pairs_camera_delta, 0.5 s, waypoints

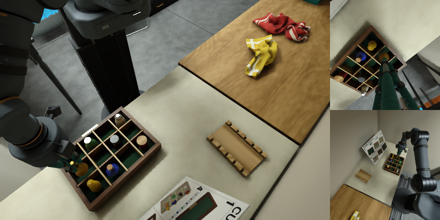R -274 162 570, 3 54 84, -71 60 -36, 16. Base. Camera 672, -3 -54 -84

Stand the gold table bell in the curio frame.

position x=+2 y=+19 z=+31 rotation rx=+0.1 ry=-0.2 rz=+0.0 grip=-15 | base forward=+0 left=+0 turn_left=+0.0
